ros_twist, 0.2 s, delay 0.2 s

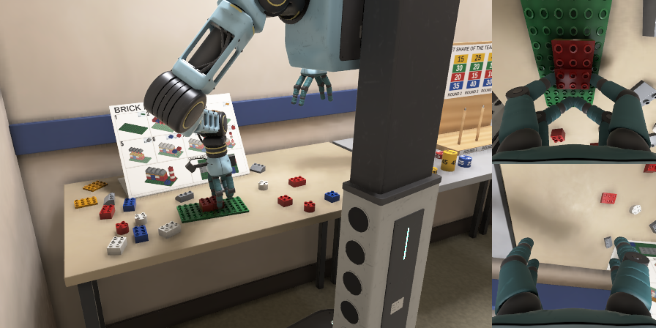R 366 -186 257, 0 0 -100, 0 100 0, 112, tips 19 -66 131, 19 66 131, -19 66 131, -19 -66 131. L 284 222 31, -3 -8 -100, 96 -26 -1, 41, tips 18 27 130, 19 -30 131, -19 -6 125, -19 5 124. Base. Camera -605 715 510, 79 -51 -35, -55 -84 -2

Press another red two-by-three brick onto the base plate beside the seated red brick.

right_twist: {linear: {x: 0.000, y: -0.002, z: 0.000}, angular: {x: 0.00, y: 0.00, z: 0.00}}
right_gripper: {position: 0.112}
right_thumb: {thumb_x: 0.000, thumb_y: 0.000, thumb_z: 0.000}
right_index: {index_x: 0.000, index_y: 0.000, index_z: 0.000}
right_middle: {middle_x: 0.000, middle_y: 0.000, middle_z: 0.000}
right_ring: {ring_x: 0.000, ring_y: 0.000, ring_z: 0.000}
left_twist: {linear: {x: 0.000, y: 0.001, z: -0.029}, angular: {x: 0.00, y: 0.00, z: 0.00}}
left_gripper: {position: 0.026}
left_thumb: {thumb_x: 0.000, thumb_y: 0.000, thumb_z: 0.000}
left_index: {index_x: 0.000, index_y: 0.000, index_z: 0.000}
left_middle: {middle_x: 0.000, middle_y: 0.000, middle_z: 0.000}
left_ring: {ring_x: 0.000, ring_y: 0.000, ring_z: 0.000}
cmd_vel: {linear: {x: 0.000, y: 0.000}, angular: {z: 0.00}}
